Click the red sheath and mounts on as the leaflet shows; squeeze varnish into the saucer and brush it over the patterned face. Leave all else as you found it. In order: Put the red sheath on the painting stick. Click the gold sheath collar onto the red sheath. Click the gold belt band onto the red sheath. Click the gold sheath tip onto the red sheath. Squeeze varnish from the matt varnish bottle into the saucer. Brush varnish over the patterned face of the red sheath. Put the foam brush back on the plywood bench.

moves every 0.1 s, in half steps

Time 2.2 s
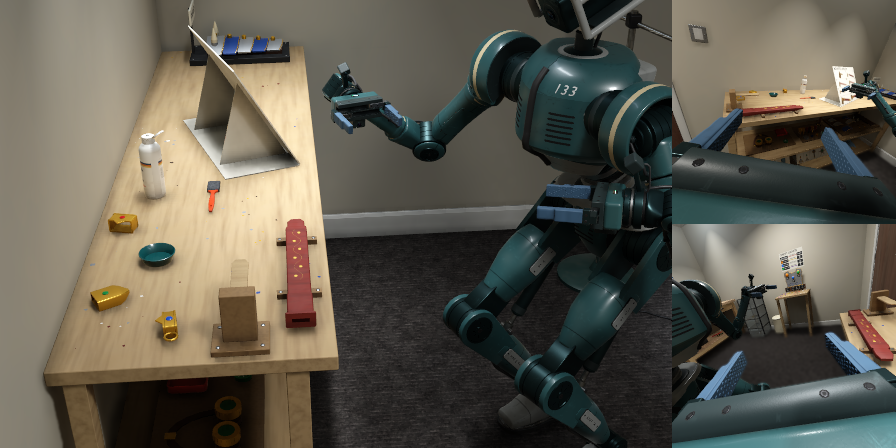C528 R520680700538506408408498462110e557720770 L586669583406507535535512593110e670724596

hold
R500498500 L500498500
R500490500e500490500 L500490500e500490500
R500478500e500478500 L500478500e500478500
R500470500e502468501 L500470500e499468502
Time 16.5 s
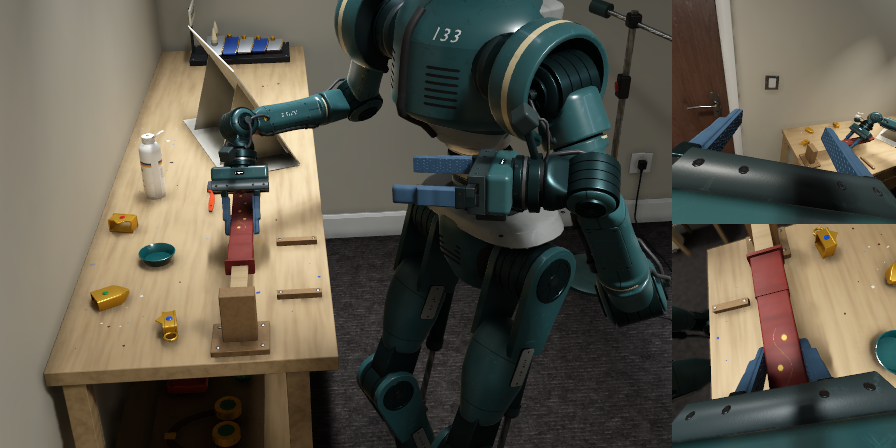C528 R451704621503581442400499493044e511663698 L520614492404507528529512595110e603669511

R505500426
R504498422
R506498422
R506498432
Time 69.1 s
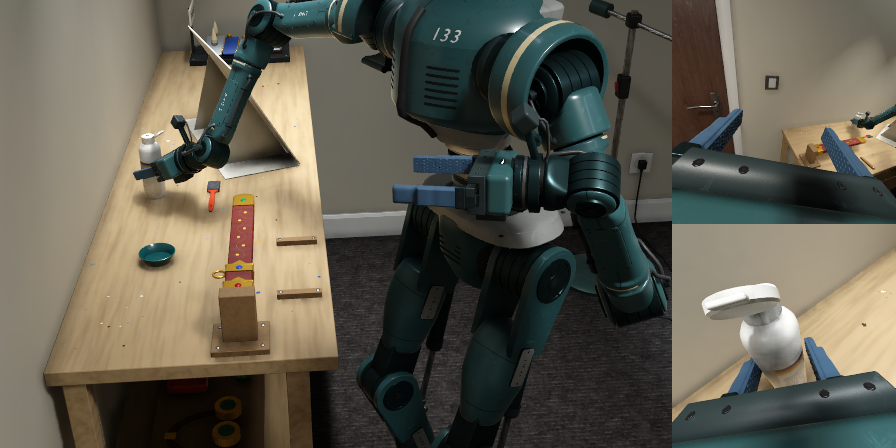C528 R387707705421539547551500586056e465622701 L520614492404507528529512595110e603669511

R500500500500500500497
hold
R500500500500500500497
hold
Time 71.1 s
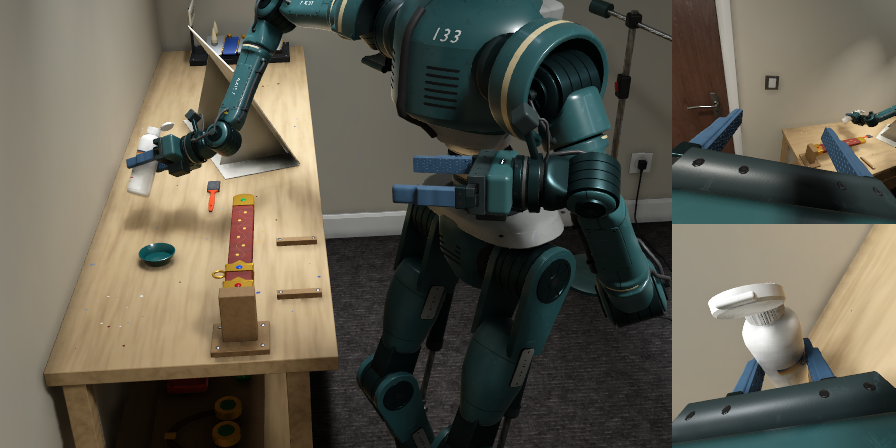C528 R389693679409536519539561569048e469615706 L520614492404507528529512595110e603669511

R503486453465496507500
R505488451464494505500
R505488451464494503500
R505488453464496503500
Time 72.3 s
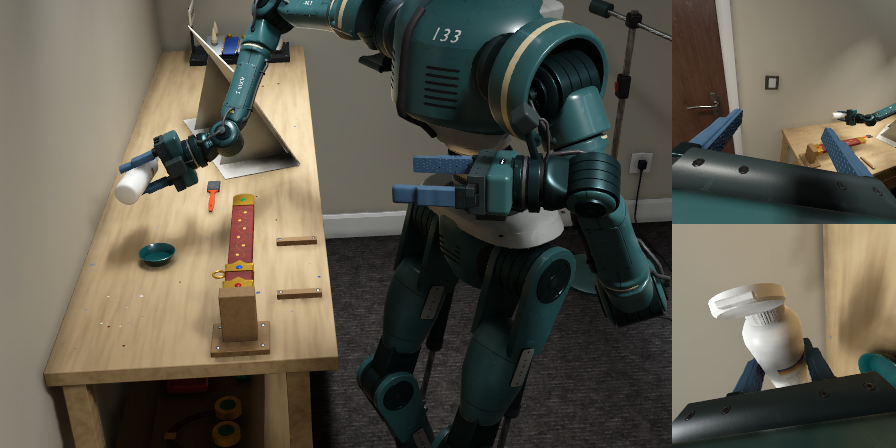C528 R392686645408533478533594500048e468616705 L520614492404507528529512595110e603669511

R505496453467494493500
R507496452466494491500
R507498452466494489500
R507498452466494487500
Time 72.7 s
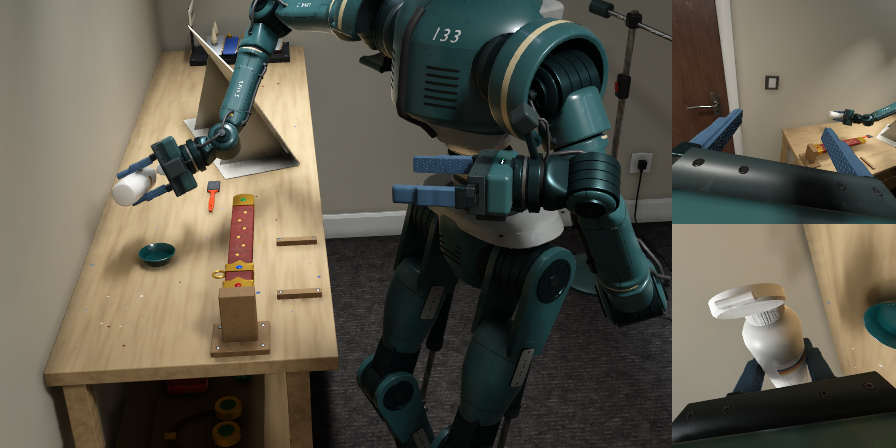C528 R393686634412531465540589477048e466618703 L520614492404507528529512595110e603669511

R505498453466494487500
R507500452468494487500
R507502452467494485500
R507504454469494483500
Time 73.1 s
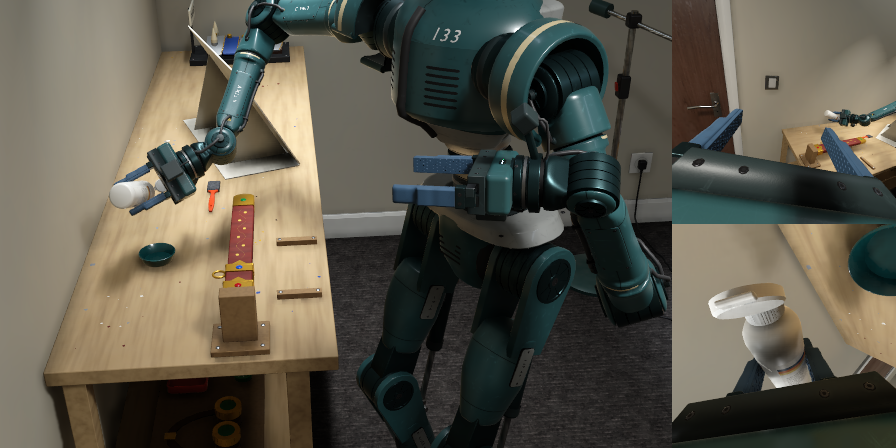C528 R394686624417530453551575458048e465620701 L520614492404507528529512595110e603669511

R507506454469494483500
R507508454469494483500
R507512456471492480500
R508514458471492480500
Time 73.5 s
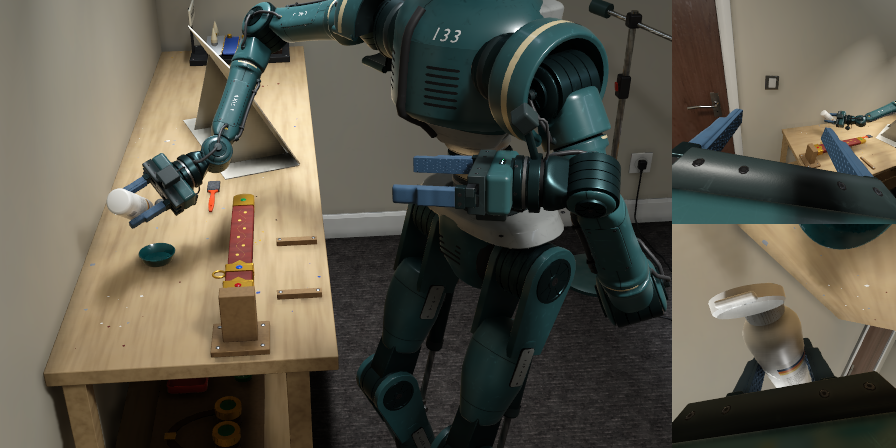C528 R396688614424529442562555445048e463624698 L520614492404507528529512595110e603669511

R508520460472494478500
R505524467477496479500e489518479
R504524473481496485500
R504514485489496492500
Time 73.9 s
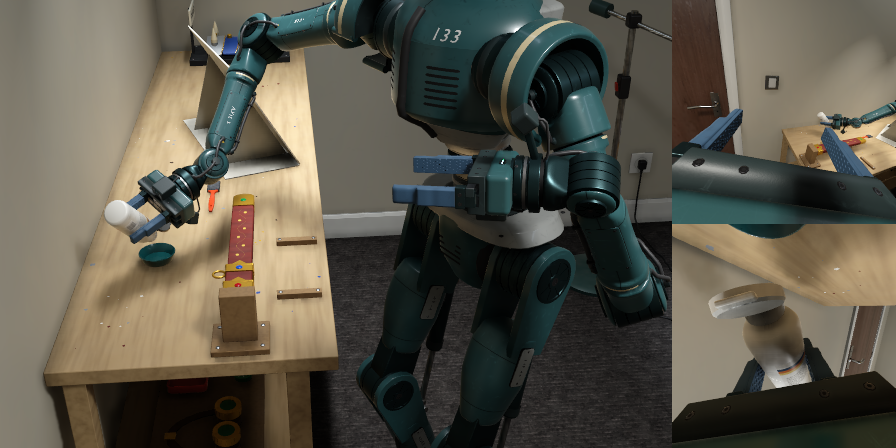C528 R397693606430527434571535439048e461629693 L520614492404507528529512595110e603669511

hold
R500500500
hold
hold
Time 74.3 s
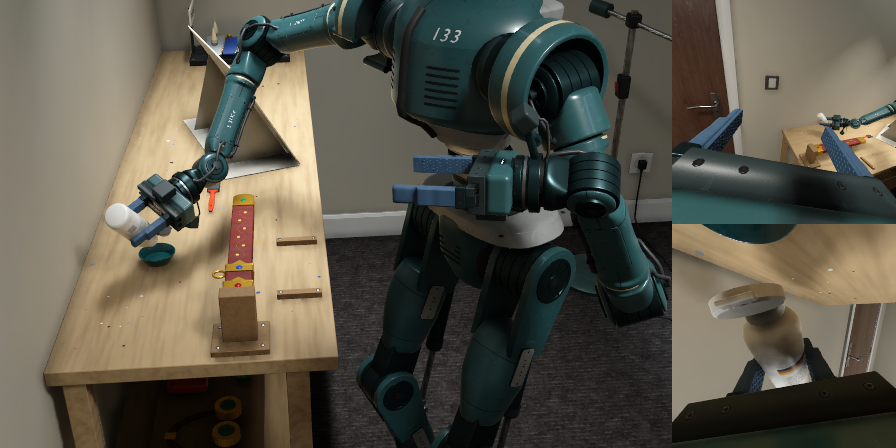C528 R397694605431527433572533439048e461629693 L520614492404507528529512595110e603669511

hold
R500498500500500500504
hold
hold
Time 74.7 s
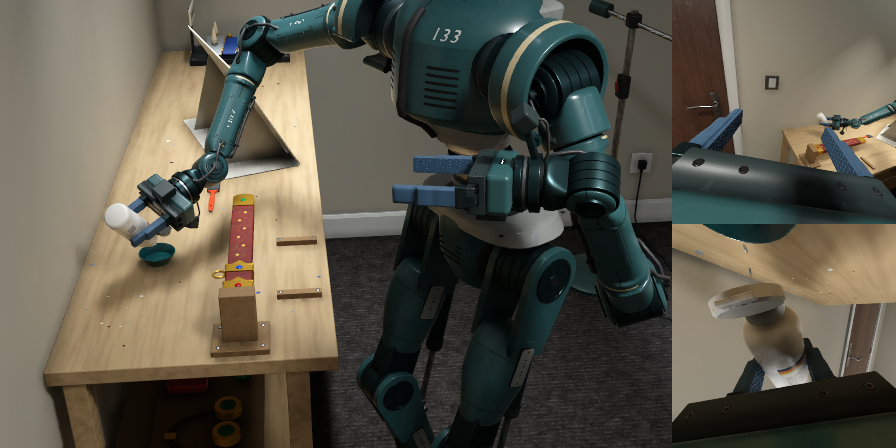C528 R397694605431527433572533439048e461629693 L520614492404507528529512595110e603669511

hold
hold
hold
hold
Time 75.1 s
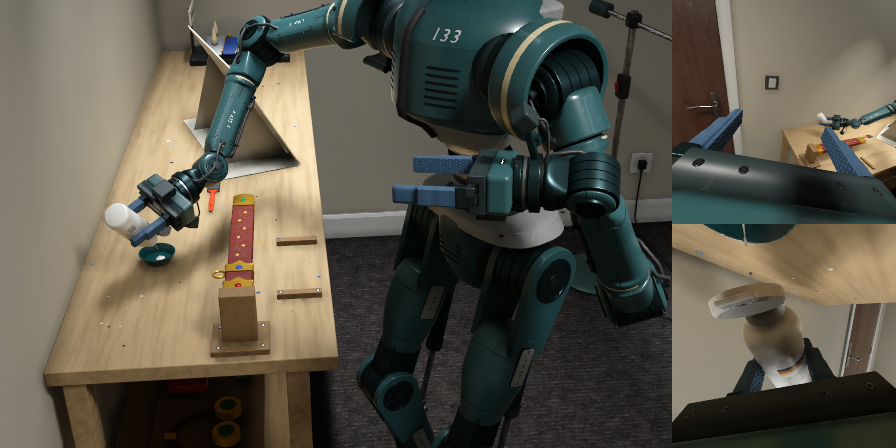C528 R397693605431527433572533439048e461629693 L520614492404507528529512595110e603669511

hold
hold
hold
hold
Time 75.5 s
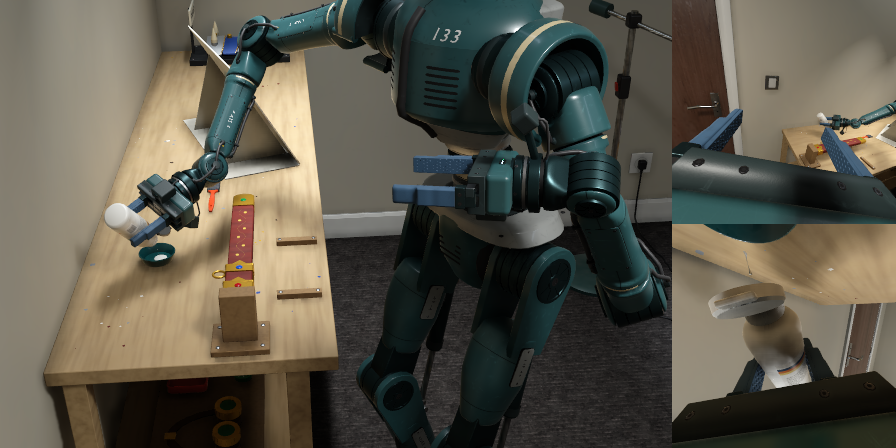C528 R397693605431527433572533439048e461629693 L520614492404507528529512595110e603669511

hold
hold
hold
hold
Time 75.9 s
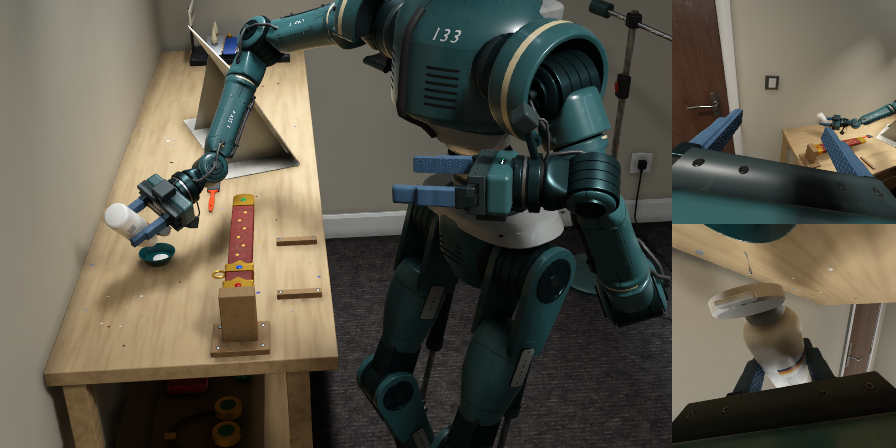C528 R397693605431527433572533439048e461629693 L520614492404507528529512595110e603669511

hold
hold
hold
hold
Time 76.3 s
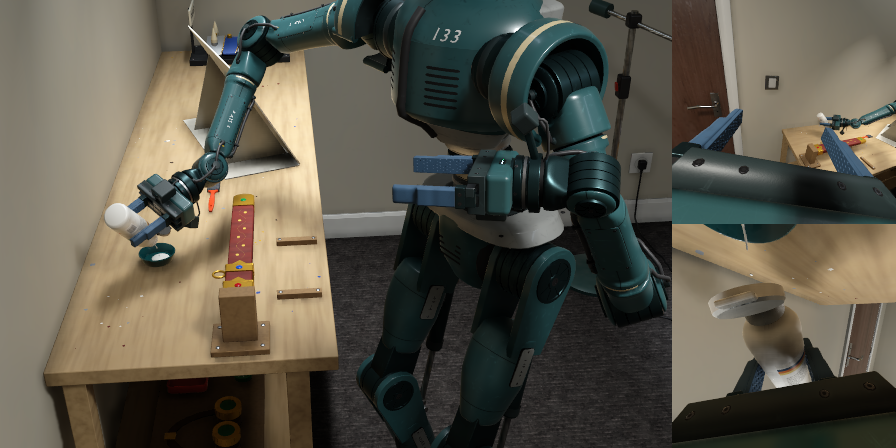C528 R397693605431527433572533439048e461629693 L520614492404507528529512595110e603669511

hold
hold
hold
hold
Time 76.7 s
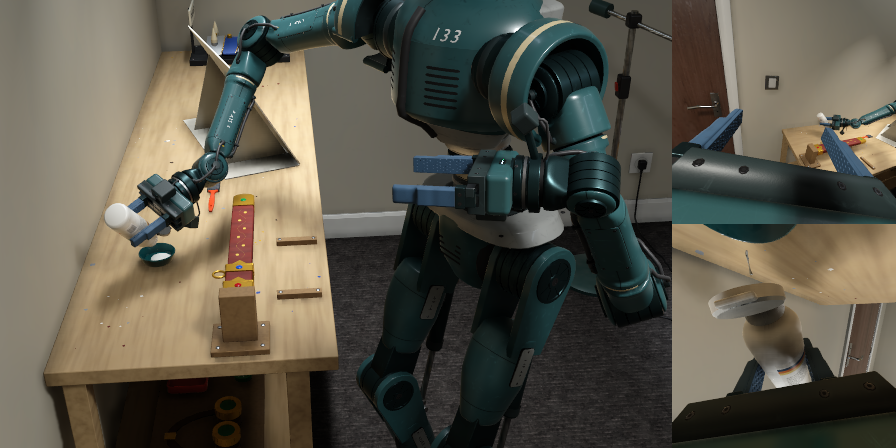C528 R397693605431527433572533439048e461629693 L520614492404507528529512595110e603669511

hold
hold
hold
hold
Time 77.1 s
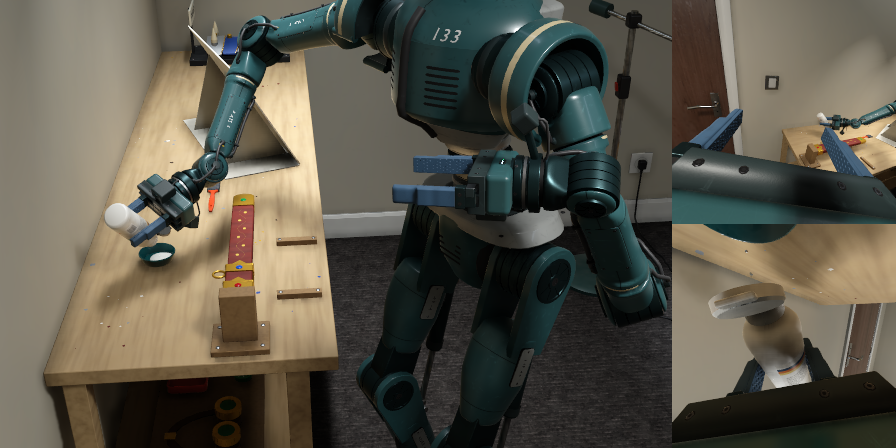C528 R397693605431527433572533439048e461629693 L520614492404507528529512595110e603669511

hold
hold
hold
hold
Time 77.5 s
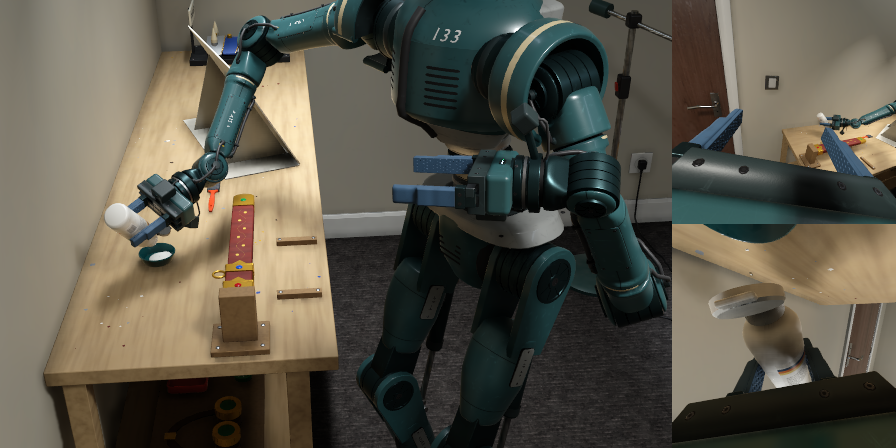C528 R397693605431527433572533439048e461629693 L520614492404507528529512595110e603669511

hold
hold
hold
hold
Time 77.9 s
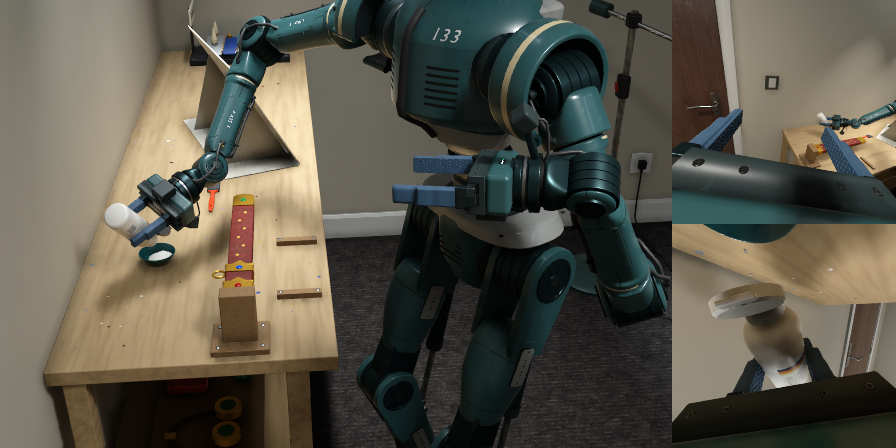C528 R397693605431527433572533439048e461629693 L520614492404507528529512595110e603669511

hold
hold
hold
hold
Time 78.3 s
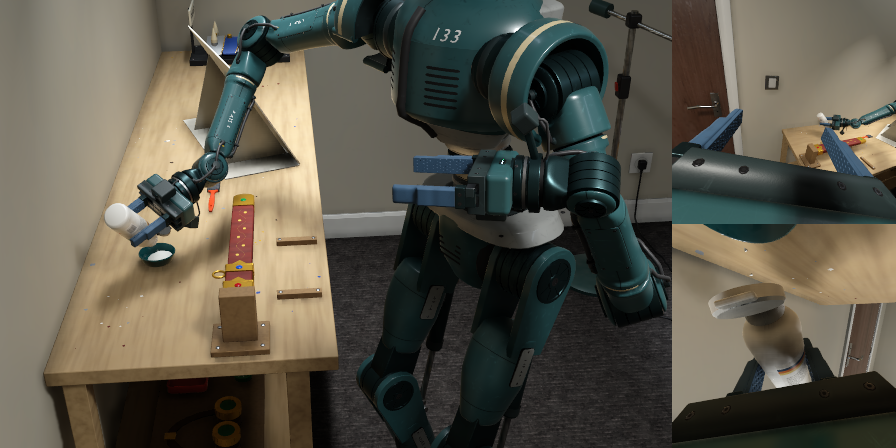C528 R397693605431527433572533439048e461629693 L520614492404507528529512595110e603669511

hold
hold
hold
hold
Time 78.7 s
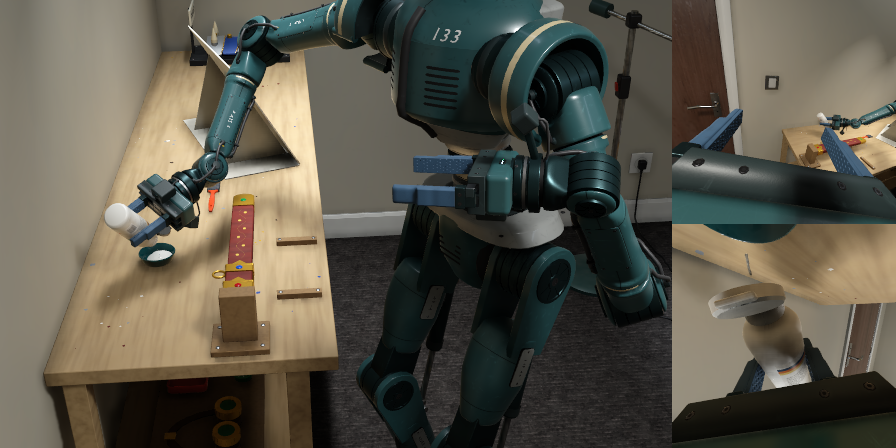C528 R397693605431527433572533439048e461629693 L520614492404507528529512595110e603669511

hold
hold
hold
hold
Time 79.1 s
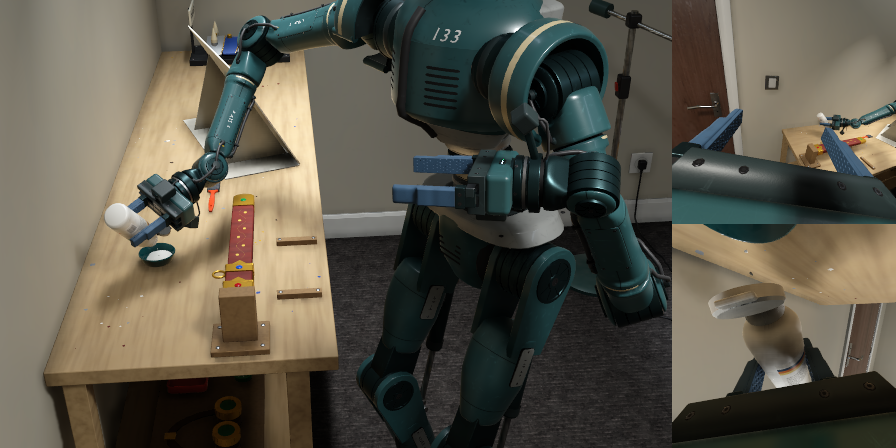C528 R397693605431527433572533439048e461629693 L520614492404507528529512595110e603669511

hold
hold
hold
hold
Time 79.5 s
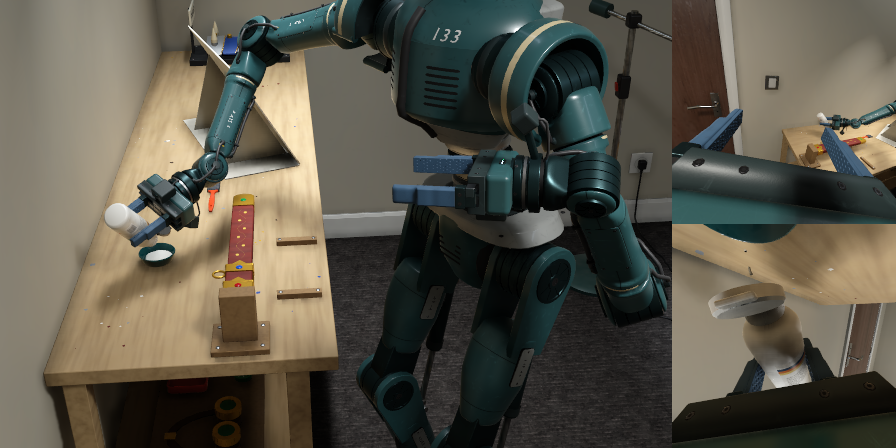C528 R397693605431527433572533439048e461629693 L520614492404507528529512595110e603669511

hold
hold
hold
hold
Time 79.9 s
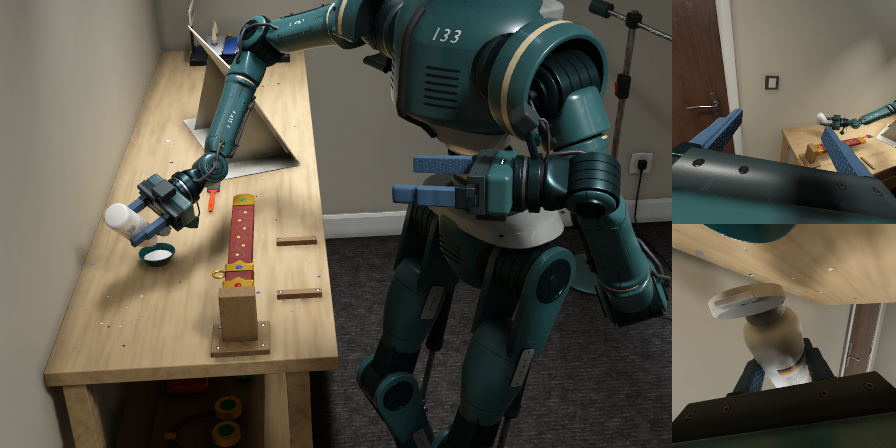C528 R397693605431527433572533439048e461629693 L520614492404507528529512595110e603669511

hold
hold
hold
R502500502500500500508
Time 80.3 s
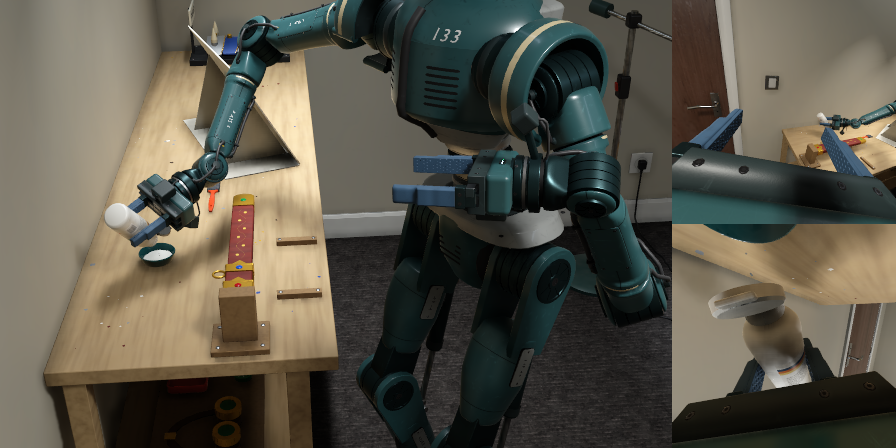C528 R397693605431527433572533439048e461629693 L520614492404507528529512595110e603669511

hold
hold
R500498502502500502500
R498492514507502507500
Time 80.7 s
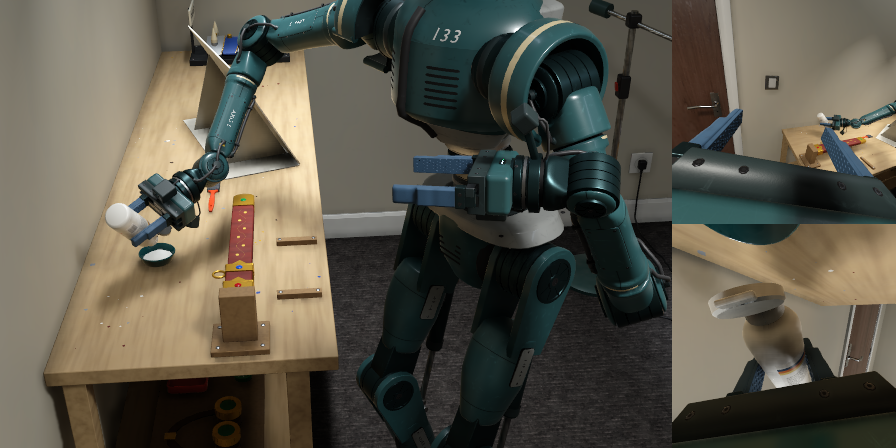C528 R397693606431527433572535440048e461629693 L520614492404507528529512595110e603669511

R494484529514504512500
R494482537521506517500
R493482544527508520500
R493482546529506520500
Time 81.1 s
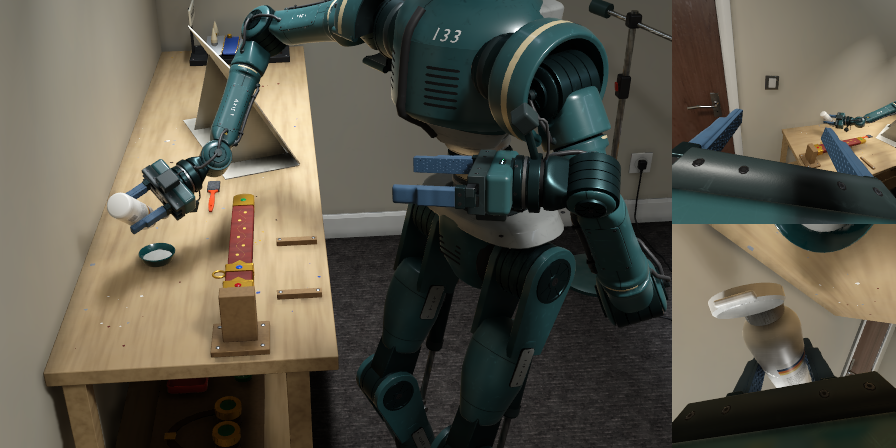C528 R396689615424529442563554444048e463625697 L520614492404507528529512595110e603669511

R493484546529506520500
R493486548529506520500
R493488548531506519500
R493488548533506517500
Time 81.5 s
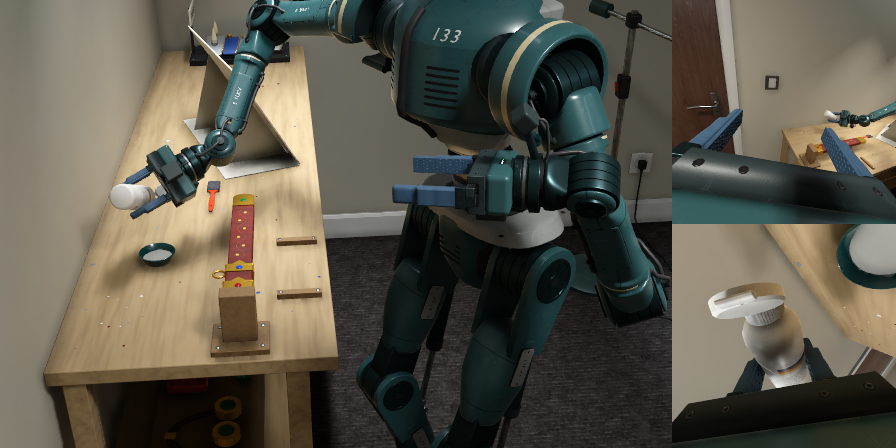C528 R394687625417530452552574457048e465621701 L520614492404507528529512595110e603669511

R493488550533506515500
R493490550533506515500
R493490548533506515500
R493490550534506513500
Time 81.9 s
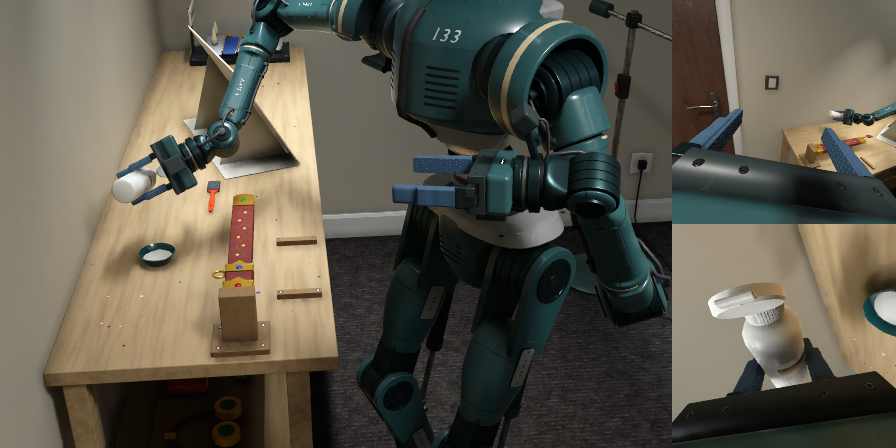C528 R393685636412531464541588476048e468617704 L520614492404507528529512595110e603669511

R495492549534506511500
R495494549536506511500
R493494550536506511500
R494494552536506509500
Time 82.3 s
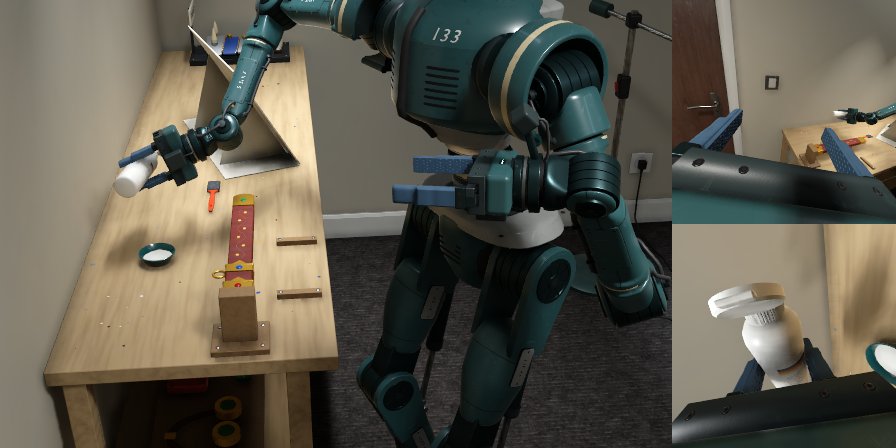C528 R391683648408532477533594499048e470614707 L520614492404507528529512595110e603669511

R496496551535506507500
R494496552535506505500
R494498552535506503500
R495498549537506502500
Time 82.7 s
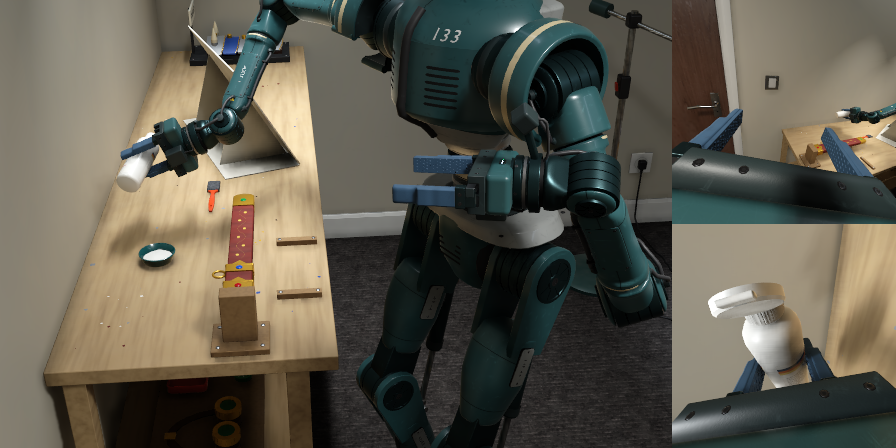C528 R390683659406534490531592524048e472612709 L520614492404507528529512595110e603669511

R496498551537504502500
R496500551536504500500
R496502551536506498500
R494502552536506498500
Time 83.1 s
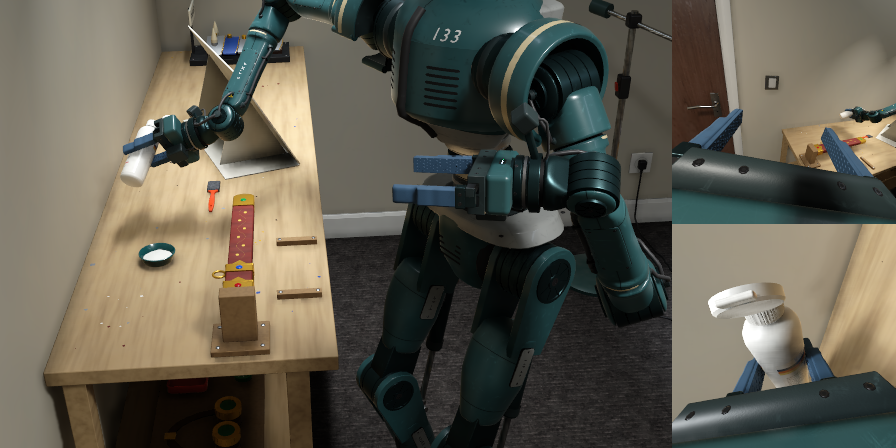C528 R389683670406535504533582548048e473610710 L520614492404507528529512595110e603669511

R494504552536504497500
R496506551536504495500
R498508551536504495500
R498510551535504493500
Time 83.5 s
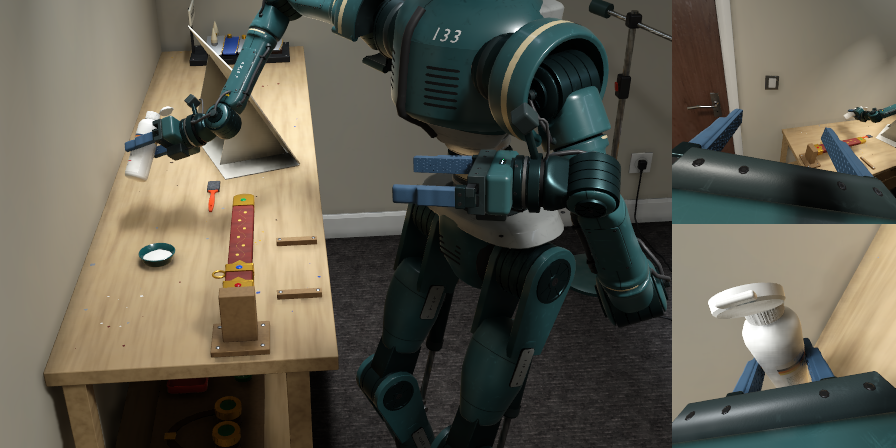C528 R388685682408536516537564567048e474610710 L520614492404507528529512595110e603669511

R497512549535506491500
R497516547535504491500
R497520547535504489500
R497522547532504487500
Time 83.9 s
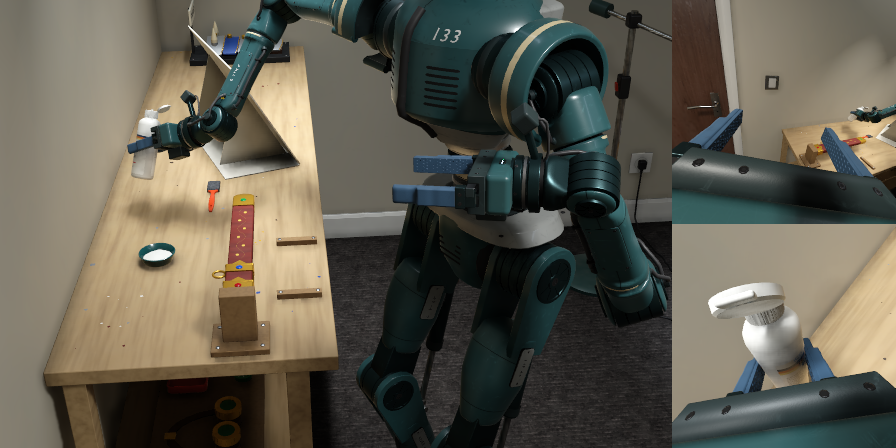C528 R388689693412538530544540580048e473611709 L520614492404507528529512595110e603669511

R498524543532504487500
R500530538532504485500
R500534538532504485500
R499538533532502483500e477518479
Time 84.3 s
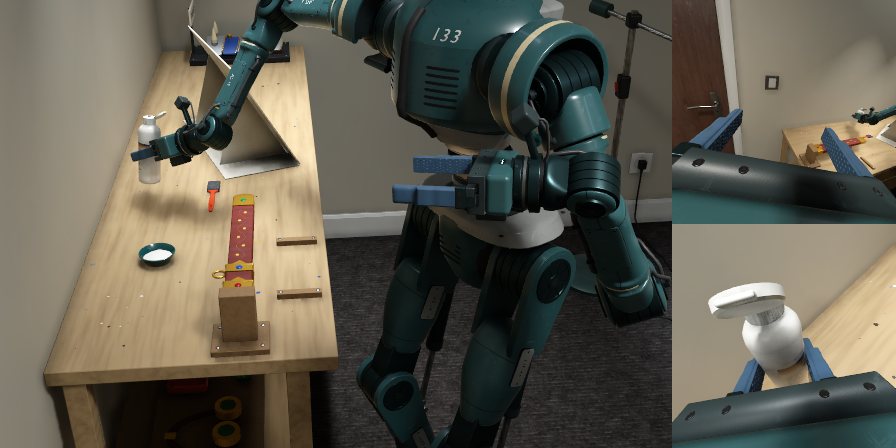C528 R387696702418539542550514586048e470615707 L520614492404507528529512595110e603669511

R500542526528502484500e476522475
R499536518517502491500
R504538514509502495500
R501528504
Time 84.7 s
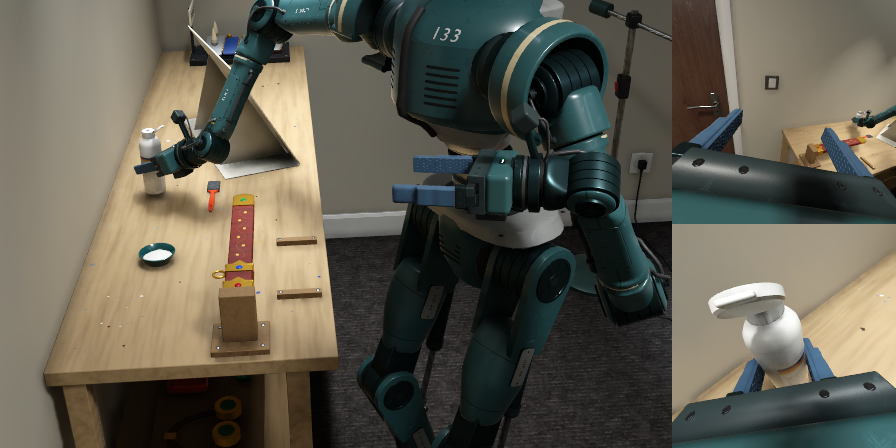C528 R387705705421539547551500586048e466620702 L520614492404507528529512595110e603669511

R500522500
R500512500
hold
hold
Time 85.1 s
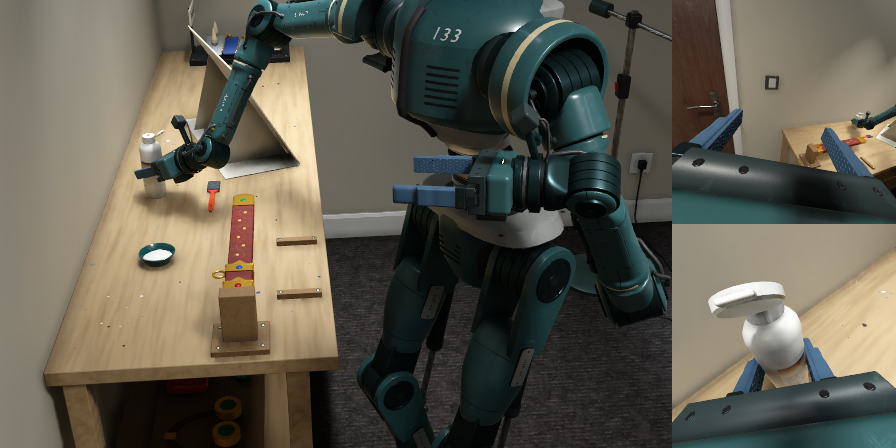C528 R387707705421539547551500586048e465622701 L520614492404507528529512595110e603669511

R502502500500500498532
hold
hold
hold
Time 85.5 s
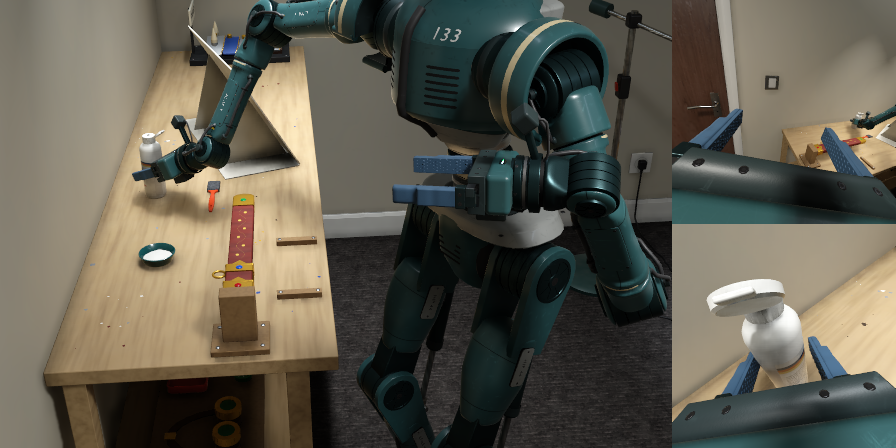C528 R387707705421540547551500586070e465622701 L520614492404507528529512595110e603669511

hold
hold
hold
hold
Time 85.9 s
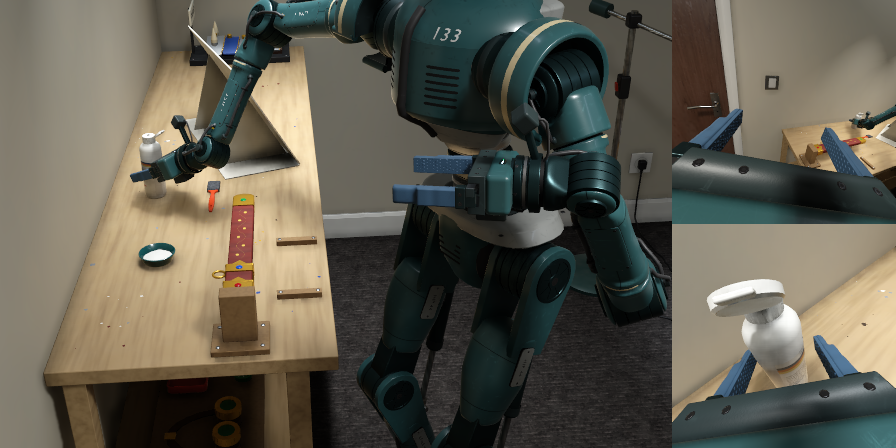C528 R387707705421540547551500586080e465622701 L520614492404507528529512595110e603669511

R507496495
R522490486
R543482475
R557476465
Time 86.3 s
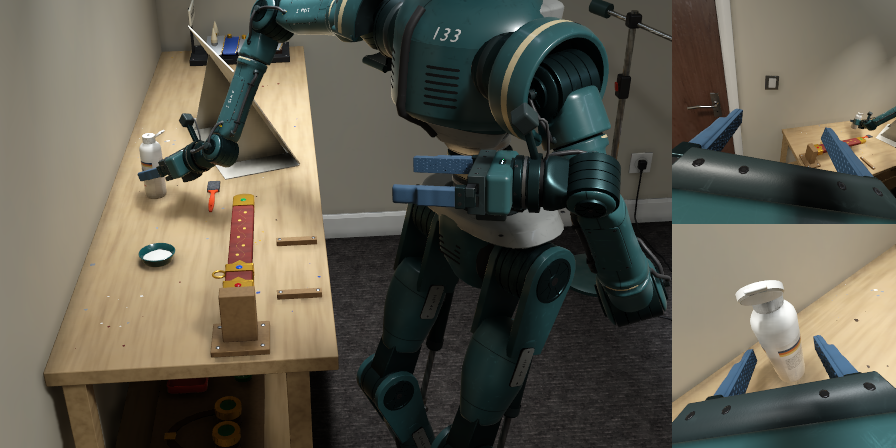C528 R394704701421540547551500586080e467620703 L520614492404507528529512595110e603669511

R562474466497504496488
R559478475492512489500
R548484485487520484483
R533492493485524480500
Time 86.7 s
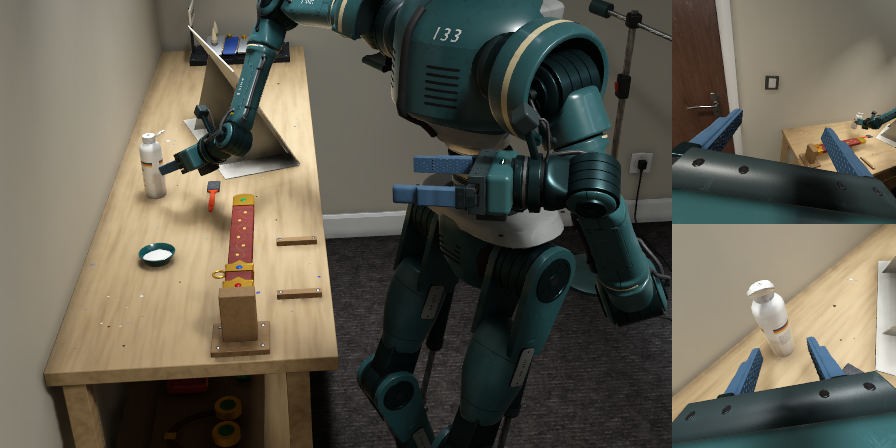C528 R406700696431550552560500580062e470615707 L520614492404507528529512595110e603669511

R524498496483526478494
R522500499483526480500
R524500498483524480495
R526502500481524481500
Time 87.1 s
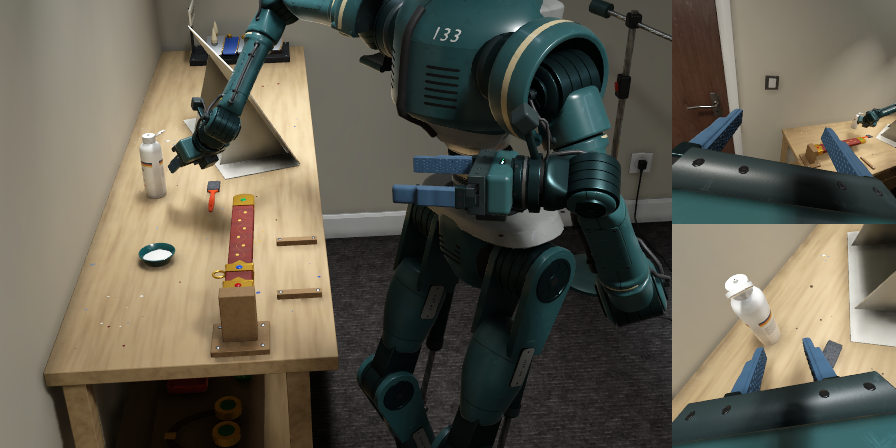C528 R411700696450567555574500567051e472612708 L520614492404507528529512595110e603669511

R524502500479524483494
R524502500479524483500
R524502500477526483494
R524504500478526485500
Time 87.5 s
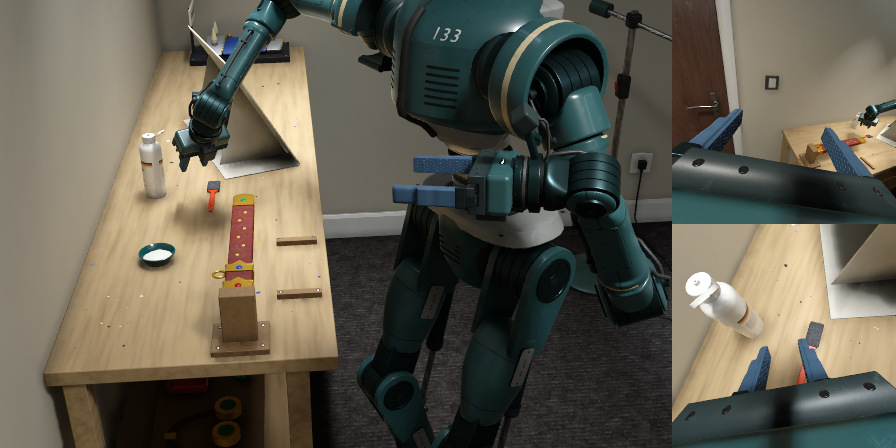C528 R417700696470581550586500551039e474609710 L520614492404507528529512595110e603669511

R524506500478524487500
R525508502476524488500
R523508503476524489500
R520510501474524490500
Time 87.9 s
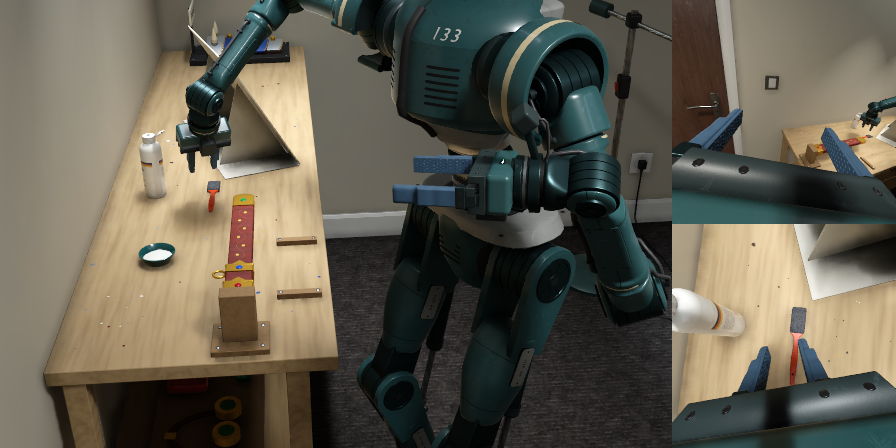C528 R422702696486591538594500535039e476606712 L520614492404507528529512595110e603669511

R518512501474526492500
R516514502475526494500
R516516500475524494500
R514516500475524494500
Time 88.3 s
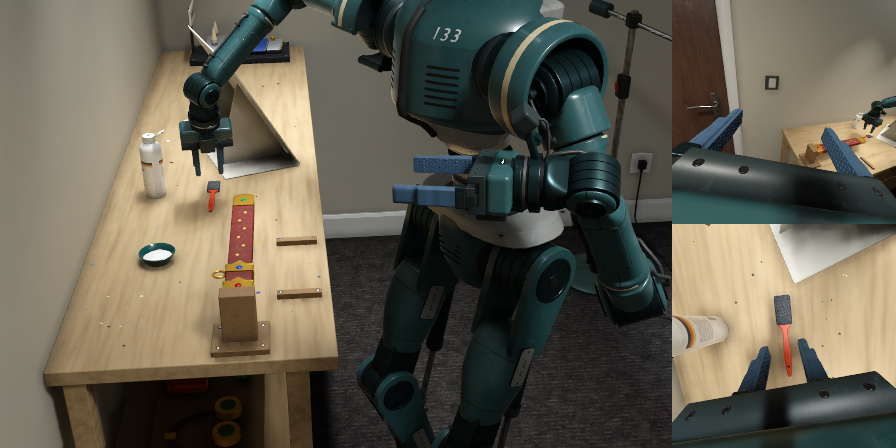C528 R426705696496598521599500516039e478605713 L520614492404507528529512595110e603669511

R512518500475522496500
R512520500479518497500
R508516499488512500500
R502508500
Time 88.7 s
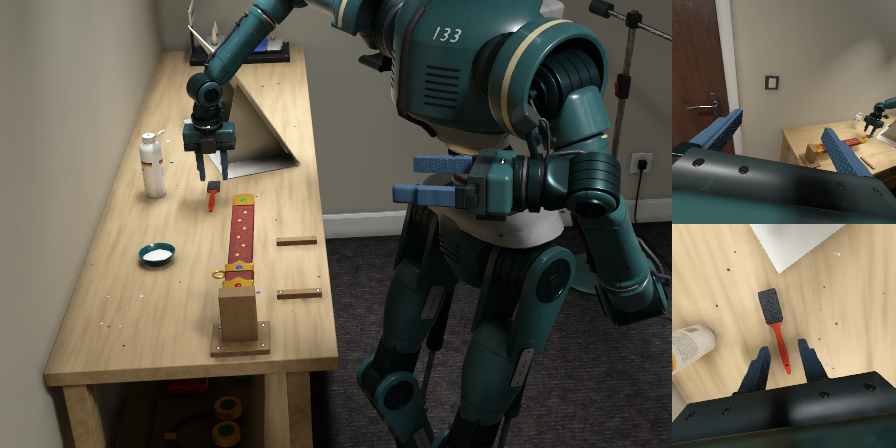C528 R428709696499600509600501504039e479604714 L520614492404507528529512595110e603669511

hold
hold
R492516503500498498500
R487530506
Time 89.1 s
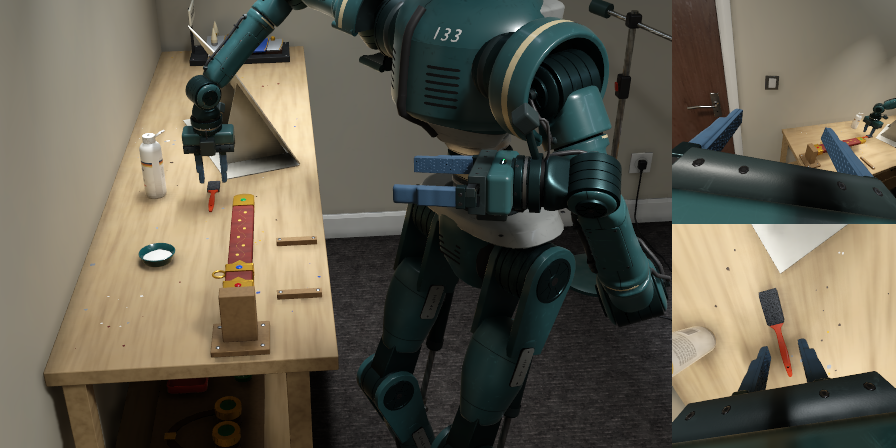C528 R427710696499600509600500505039e478605713 L520614492404507528529512595110e603669511

R489538506
R497540505500500500461
R498538502
R500532502
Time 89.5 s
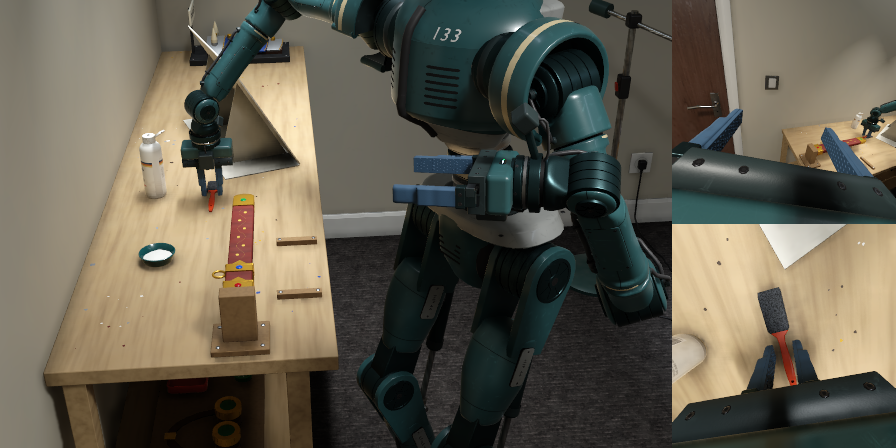C528 R425720697500600509600499505020e474610710 L520614492404507528529512595110e603669511

R500520502
hold
hold
hold
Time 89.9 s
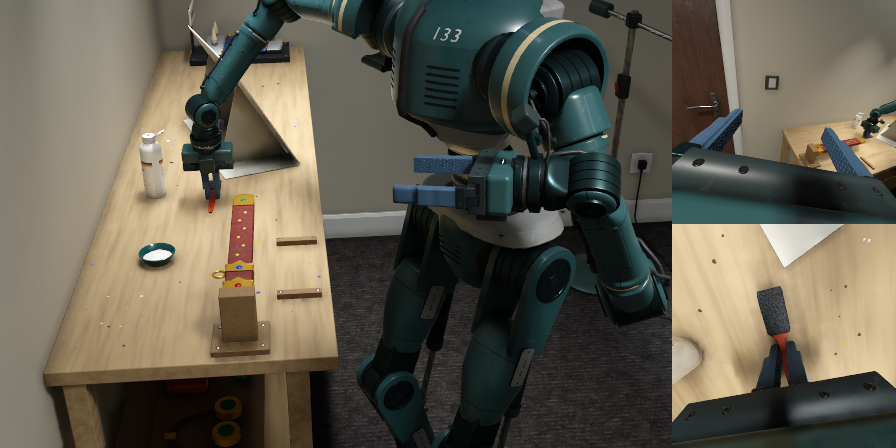C528 R426721697500600509600500505010e473611709 L520614492404507528529512595110e603669511

R498490484498500500500
R493480465496500499500
R487472441490502500500
R482468422484506498500
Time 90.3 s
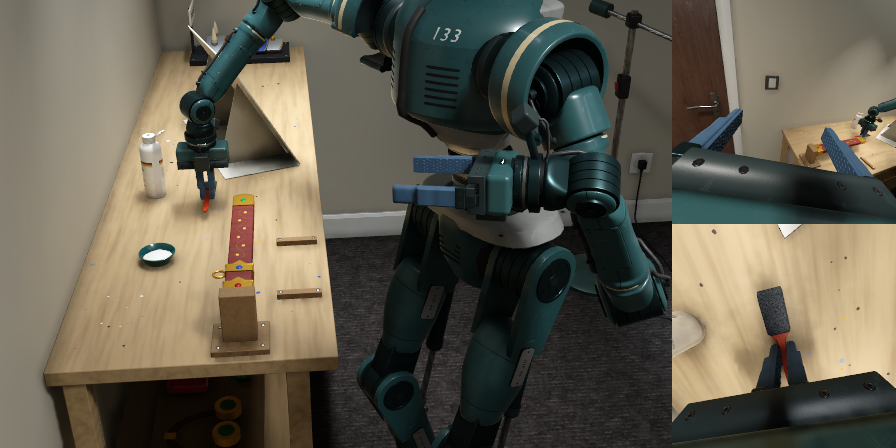C528 R423717688500600503600500504010e473610709 L520614492404507528529512595110e603669511

R478468408480508499500
R475470401476510500500
R475472401474510500500
R475474401474510500500
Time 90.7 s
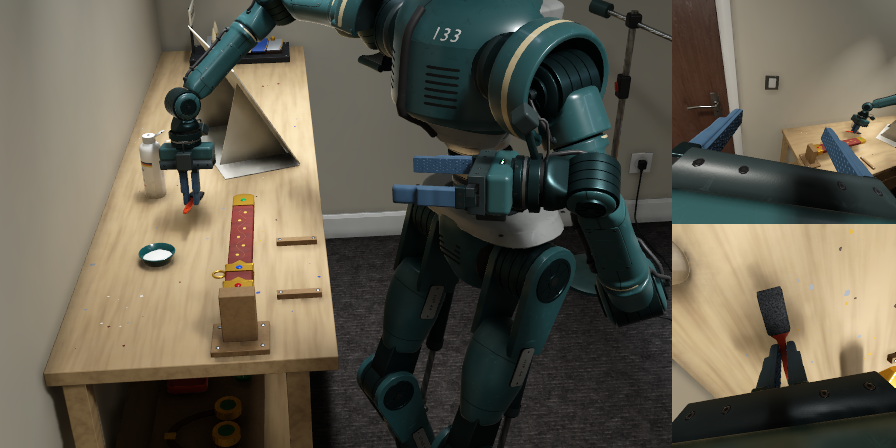C528 R418710666500599484600499496010e470612707 L520614492404507528529512595110e603669511

R474476399474508502500
R474476399476508502500e477508479
R474476397476510502500e474508476
R472480397474510504500
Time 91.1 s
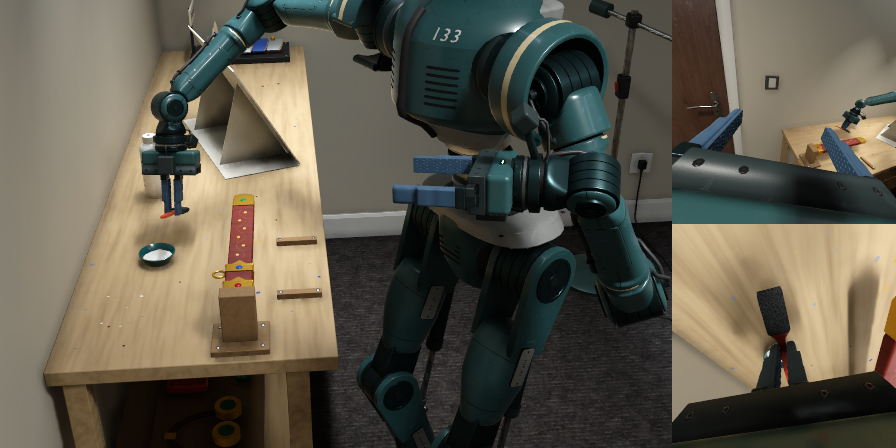C528 R412705643497594466599499490010e465614703 L520614492404507528529512595110e603669511

R474484399474508504500
R475486403476508504500
R476490411478508503500
R478496422480508503500
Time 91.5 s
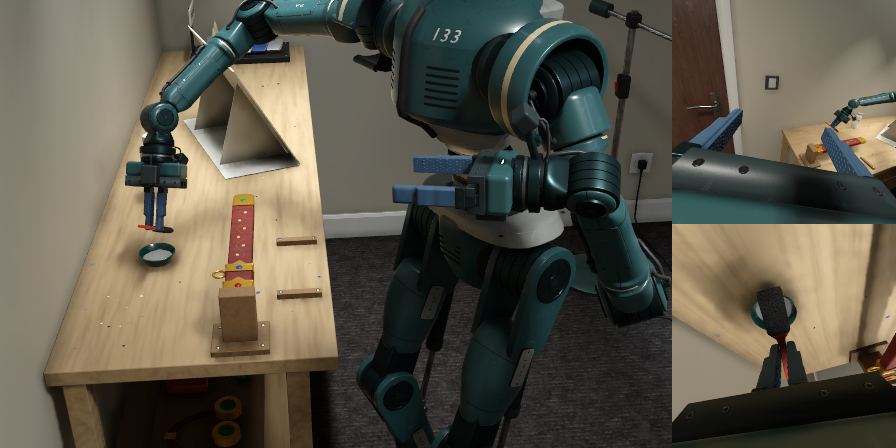C528 R407702622492587451599500484010e460618696 L520614492404507528529512595110e603669511

R483502440486506504500
R490508459492504503500
R495506481496502501500
R499502494498500500500
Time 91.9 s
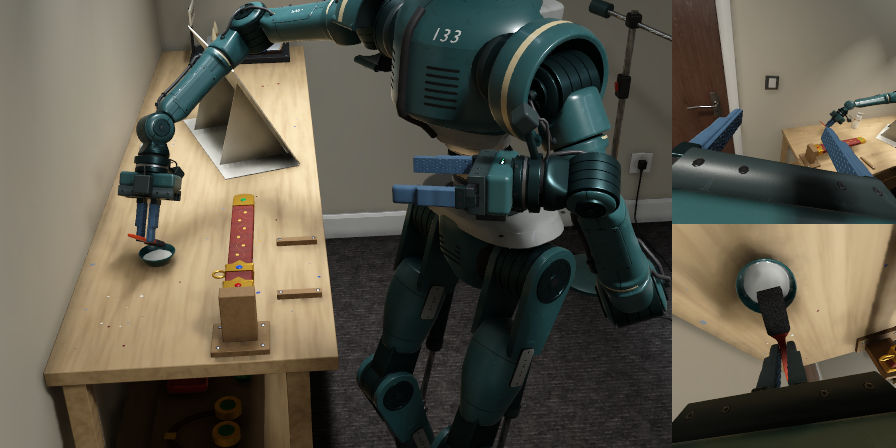C528 R405703615490584446598500481010e457622691 L520614492404507528529512595110e603669511

hold
hold
R496514501496502503500
R494528499494504503500
